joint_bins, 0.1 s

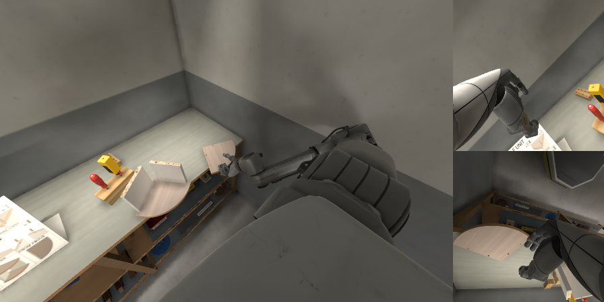R joints 0 70 -55 120 -10 -40 -73, 489 -388 150, 96 -14 -24, -18 35 -92, 45, tips 14 20 134, 25 81 136, 6 82 135, -11 82 131. L joints 38 36 -22 122 11 -89 35, 692 253 467, 42 13 -90, -91 9 -41, 42, tips 12 -11 131, 16 -91 132, 7 -47 80, -11 -44 71. Torso joints 931. Base. Head -43 49. Camera 112 -54 807, 48 -44 -76, -68 -74 0

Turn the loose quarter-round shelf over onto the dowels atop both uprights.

120 128 135 119 112 137 127 112 128 128 128 128 128 128 128 128 128 128 128 128 128 128 128 128 128 128 128 104 128 128 128 128 128 128 128 128 128 128 128 128 128 128 128 128 128 128
